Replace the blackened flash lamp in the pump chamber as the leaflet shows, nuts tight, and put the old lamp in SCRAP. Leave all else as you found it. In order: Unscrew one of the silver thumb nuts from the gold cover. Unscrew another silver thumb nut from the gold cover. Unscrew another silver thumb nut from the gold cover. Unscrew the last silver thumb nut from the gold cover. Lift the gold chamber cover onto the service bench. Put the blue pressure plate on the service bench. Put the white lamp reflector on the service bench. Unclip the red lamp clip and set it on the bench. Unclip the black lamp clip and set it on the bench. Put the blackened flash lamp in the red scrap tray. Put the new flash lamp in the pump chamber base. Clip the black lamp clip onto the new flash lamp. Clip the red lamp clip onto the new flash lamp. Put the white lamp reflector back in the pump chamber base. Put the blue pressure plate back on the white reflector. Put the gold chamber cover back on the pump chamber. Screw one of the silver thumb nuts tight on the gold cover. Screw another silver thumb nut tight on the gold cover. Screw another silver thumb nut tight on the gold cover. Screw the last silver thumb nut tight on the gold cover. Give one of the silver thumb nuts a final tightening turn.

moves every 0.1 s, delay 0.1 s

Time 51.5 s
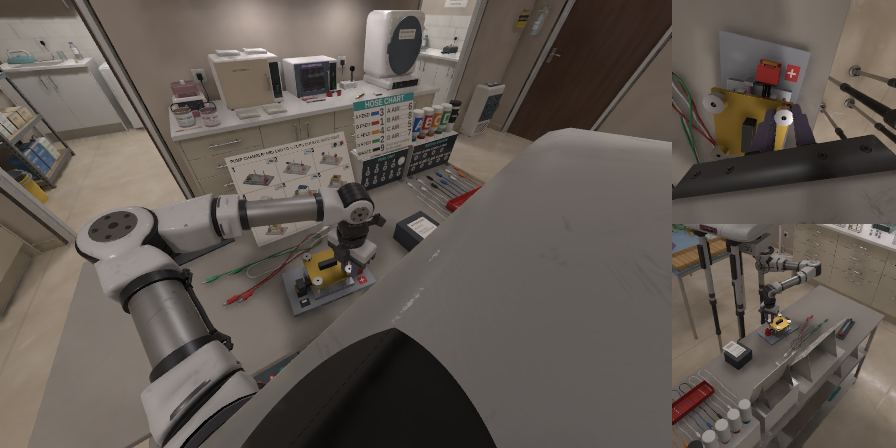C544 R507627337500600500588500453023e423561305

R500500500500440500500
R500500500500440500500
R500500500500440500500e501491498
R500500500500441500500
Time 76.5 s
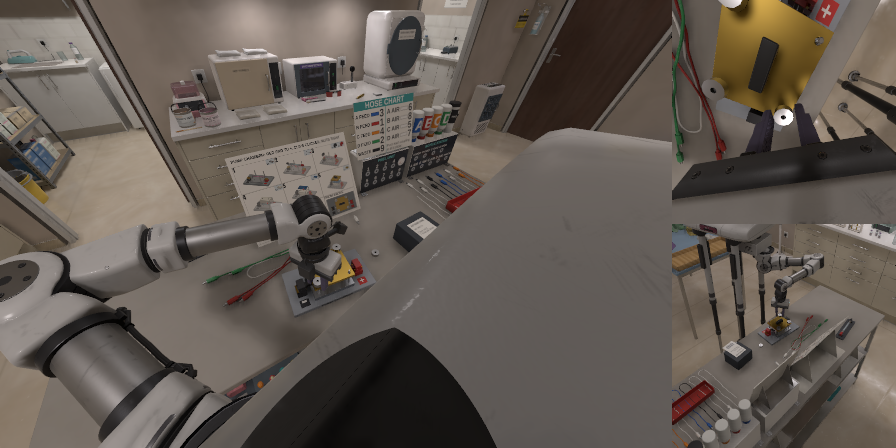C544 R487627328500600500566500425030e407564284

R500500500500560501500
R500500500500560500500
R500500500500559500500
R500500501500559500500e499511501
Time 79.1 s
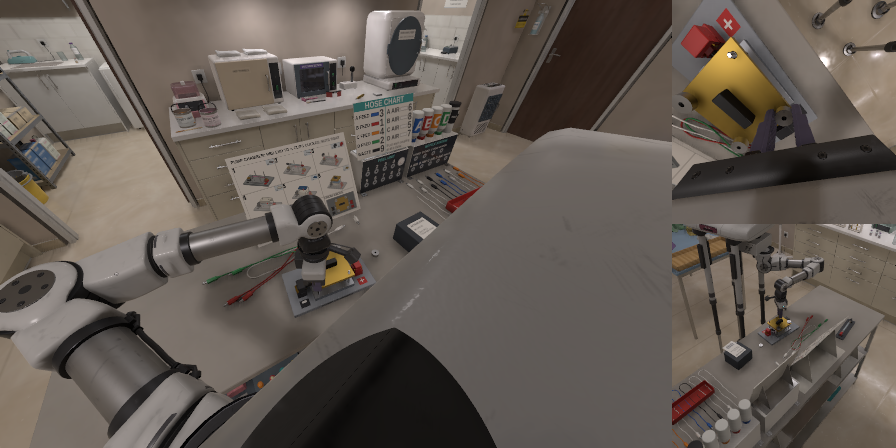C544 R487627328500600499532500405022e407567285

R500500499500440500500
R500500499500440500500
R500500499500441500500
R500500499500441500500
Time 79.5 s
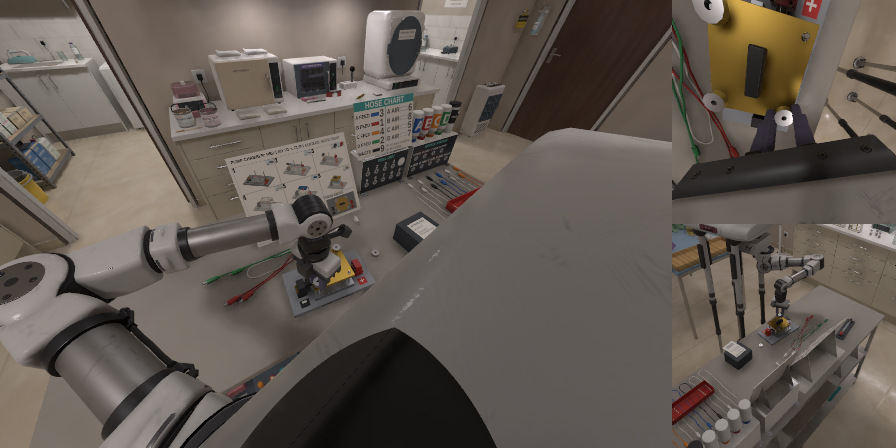C544 R487627328500600499594500466022e408562284

R500500499500440500500
R500500499501440500500
R500500499501440500500
R501500499500440499500
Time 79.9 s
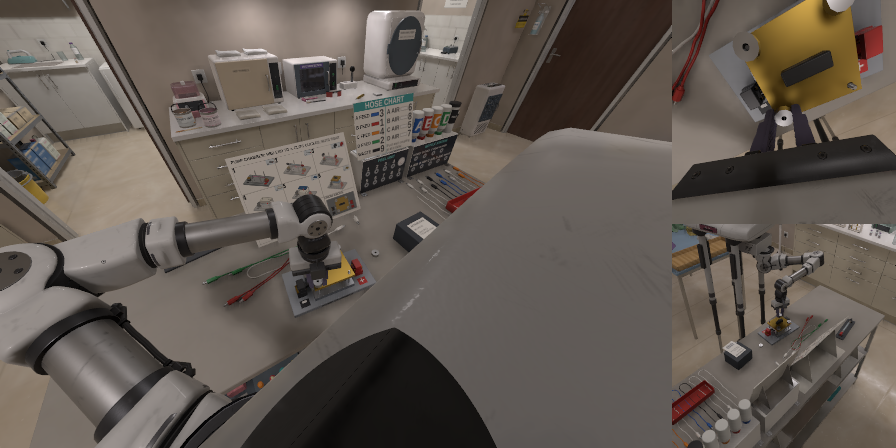C544 R487627328499600500585501552022e409556284

R501500499500440499500
R501500499500441499500
R501500499500441499500e504488498
R501500499500444499500
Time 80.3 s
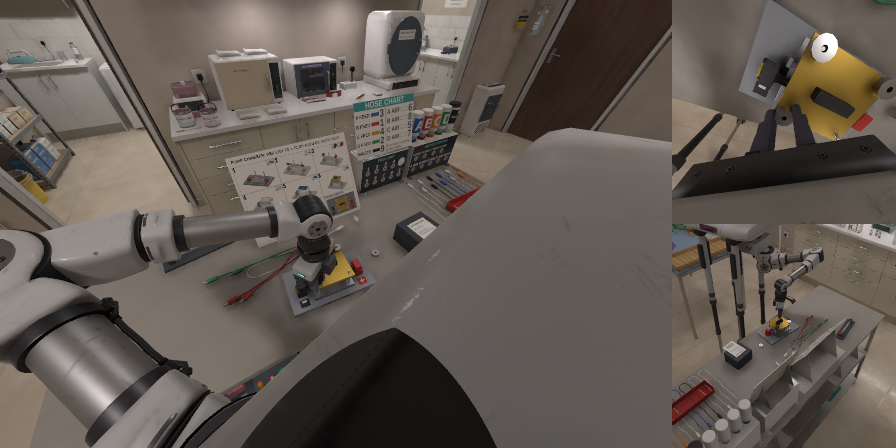C544 R487627328499600500524500597022e411550283

R501500499500465499500
R501500499500488500500
R501500499500498500500
hold
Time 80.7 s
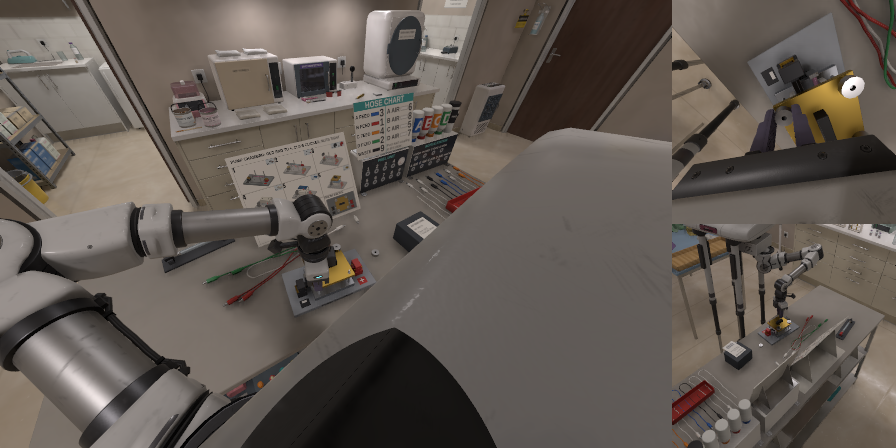C544 R487627328499600500481500598022e411547282

hold
R500500500500500500500
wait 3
R501500500500501500510
R501500499500504500508
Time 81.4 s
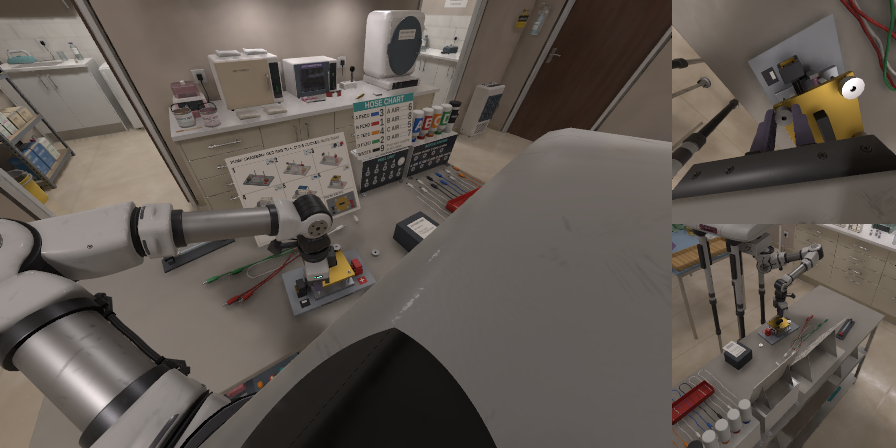C544 R487627328499600500481500598022e411547283

R501500499500514500500
R501500499500526500500
R500500500500541500500
R500500501500553500500
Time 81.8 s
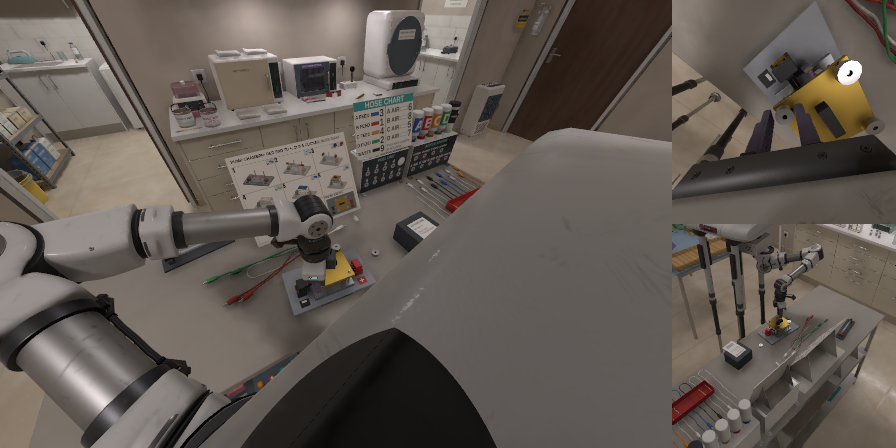C544 R487627328500600500529500596030e410550283

R500500500500558500500e496517502
R500500500500560500500
R500500500500560500500
R500500500500560501500
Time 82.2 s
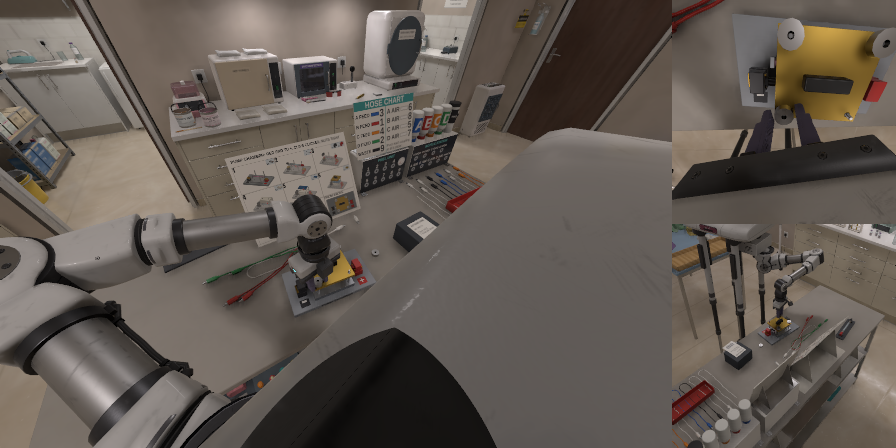C544 R487627328500600500593500538030e409556283

R500500500500560501500e498515503
R500500500500560500500
R500500500500559500500
R500500500500559500500
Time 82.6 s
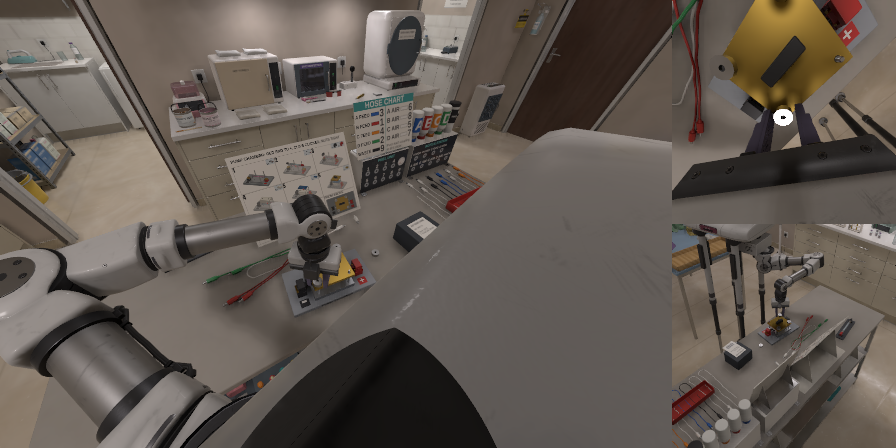C544 R487627328500600500587500451030e408562284

R500500500500560500500
R500501500500560500500e500512502
R500501500500560501500
R500500500500560501500
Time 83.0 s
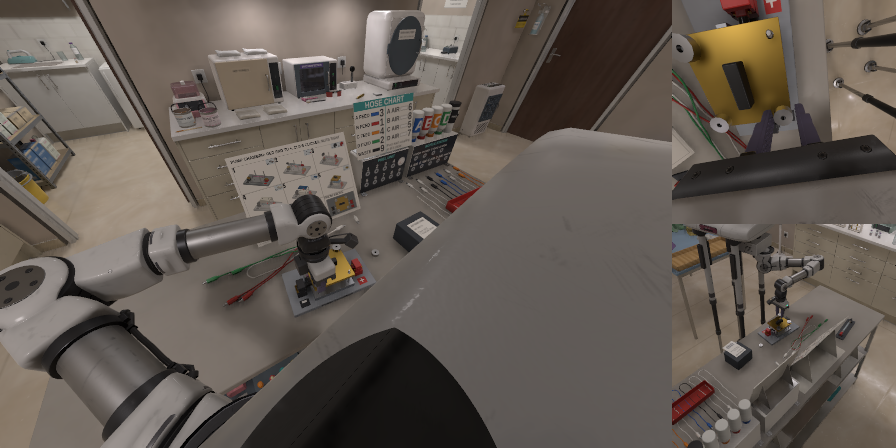C544 R487627328500600500527500404030e407567285

R500499500500559500500e498512500
R500500500500559500500
R500501500500560500500
R500500500500560501500
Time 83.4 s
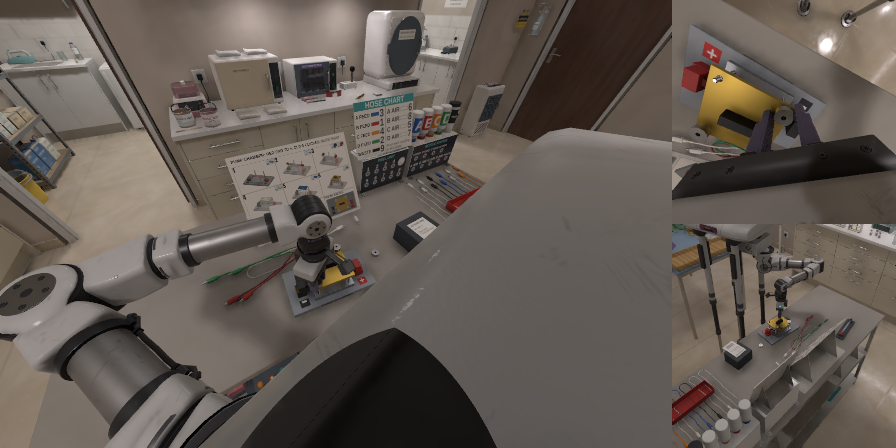C544 R487627327500600500442500419030e407571285

R500500500500560501500e502509503
R500500500500556500500
R500500500500535500500
hold
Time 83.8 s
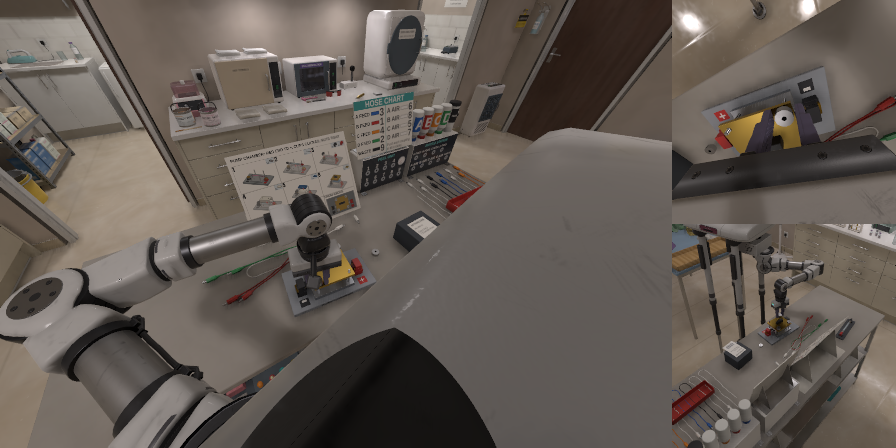C544 R487626327500600500402500480030e407573285

hold
hold
R500500500500500500487
R500500500500497500500
R500500500500487500500
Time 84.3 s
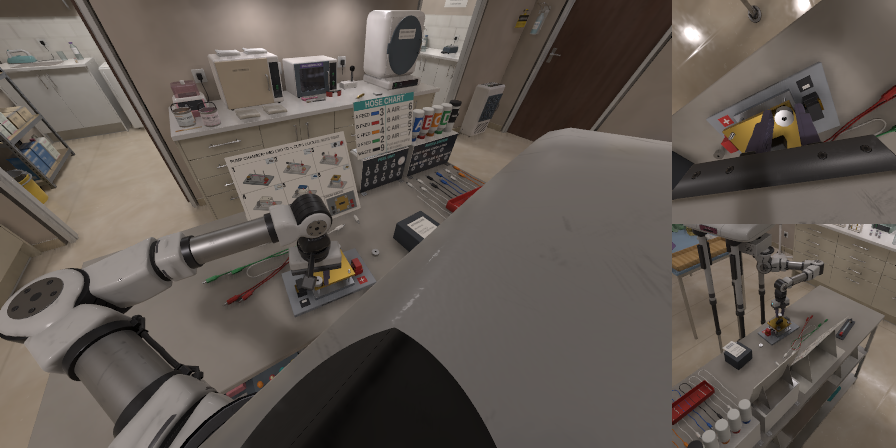C544 R487626327500600500402500481030e407573285

R500500500500475500500
R500500500500459500500
R500500500500447500500
R500500500500441499500
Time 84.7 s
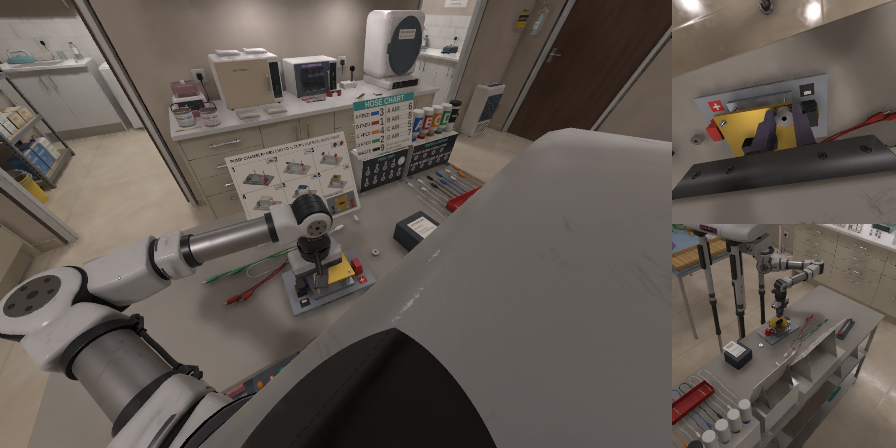C544 R487626328499600500428499430023e407570285

R500500500500440499500e499494498
R500500500500440500500
R500500500500440500500
R499500500500440500500
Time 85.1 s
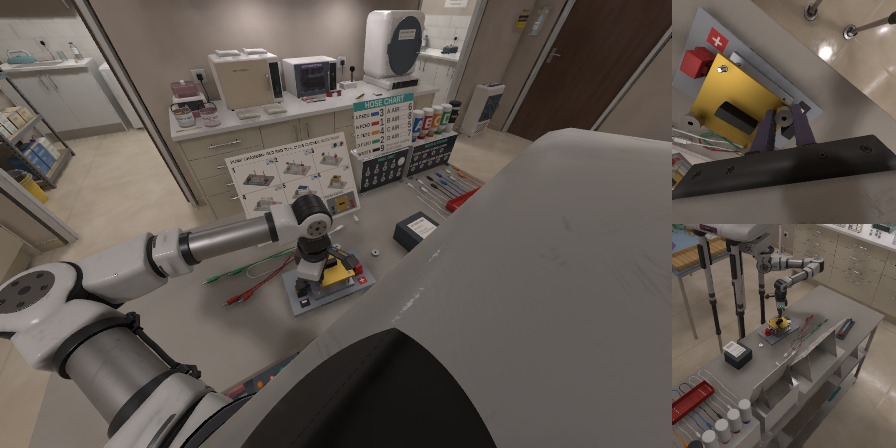C544 R487627328499600500499500400023e407567285

R499500499500441500500
R500500499500441500500
R500500499500440499500e501492498
R500500499500440499500
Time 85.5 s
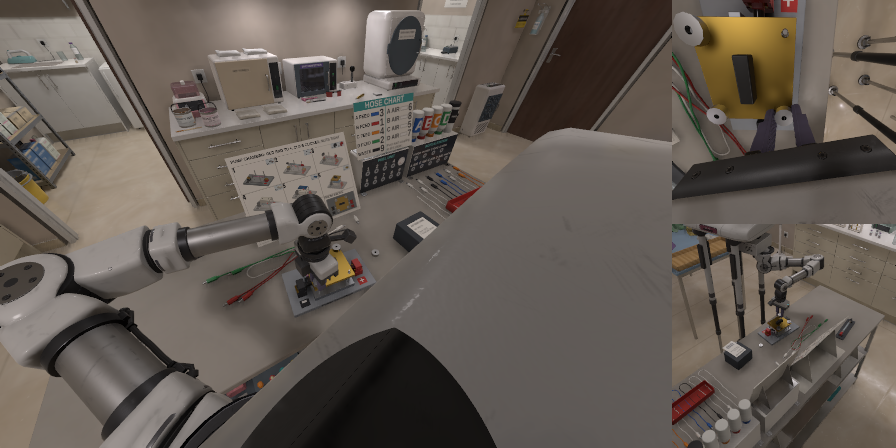C544 R487627328500600500584500446022e408563284

R500500499500440500500
R500500499500440500500
R500500499500440500500
R500500499500441500500
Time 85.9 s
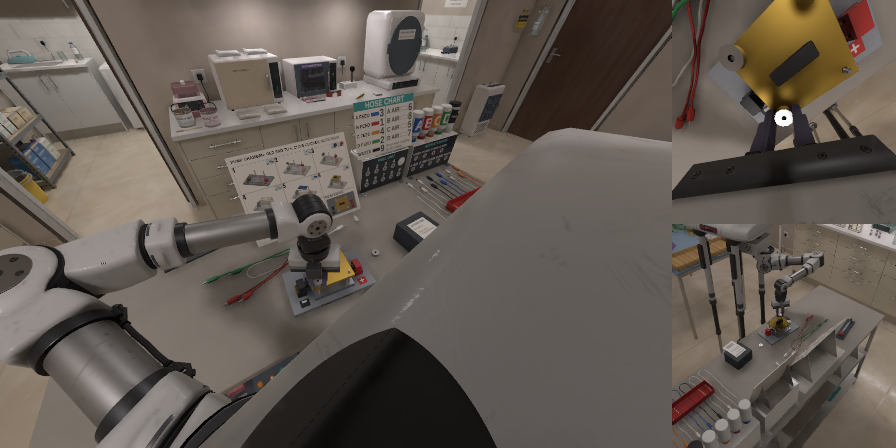C544 R487627328499600500598501521022e409557284

R501500499500441499500e502489498
R501500499500440499500
R501500499500440500500
R501500499500440500500
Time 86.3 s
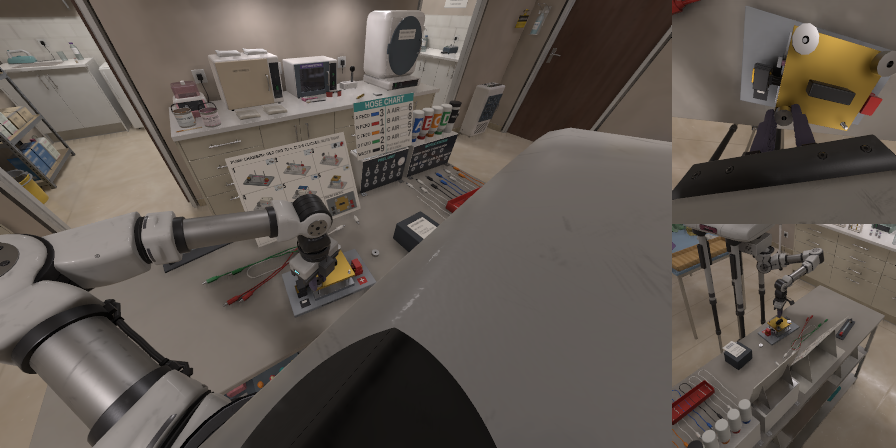C544 R487627328499600500534501594022e410551283

R501500499500444500500
R501500499500465500500
hold
hold
